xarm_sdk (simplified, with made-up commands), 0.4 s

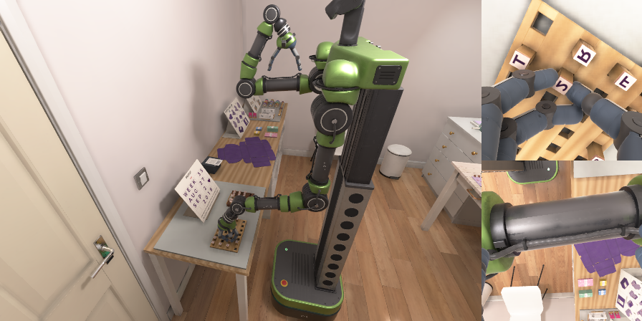R 266 -213 1587, 0 0 -100, 100 0 0, 126, tips 0 -75 146, 12 74 147, -12 74 147. L 466 277 842, -5 0 -100, 91 41 -4, 0, tips 0 12 145, 12 -12 145, -12 10 129. Base. Camera 211 986 1831, 20 -81 -56, -98 -22 -3
right.set_servo_cartesian([266.2, -212.8, 1587.3, -179.9, 0.0, 90.0])
right.set_gripper_position(850)
right.move_thumb(0.0, -74.8, 145.6)
right.move_index(11.5, 73.6, 146.7)
right.move_middle(-11.5, 73.6, 146.7)
left.set_servo_cartesian([466.4, 277.0, 842.4, -177.5, -1.2, 114.2])
left.set_gripper_position(0)
left.move_thumb(0.0, 12.0, 144.9)
left.move_index(11.5, -11.5, 144.8)
left.move_middle(-11.5, 10.4, 128.7)
base.move(0.0, 0.0, 0.0)

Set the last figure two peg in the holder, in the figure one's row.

right.set_servo_cartesian([266.0, -212.8, 1587.3, -179.9, 0.0, 90.0])
left.set_servo_cartesian([467.3, 277.1, 847.7, -177.5, -1.2, 114.2])
left.move_thumb(0.0, 3.7, 141.2)
left.move_index(11.5, -5.5, 142.3)
left.move_middle(-11.5, 12.1, 128.3)
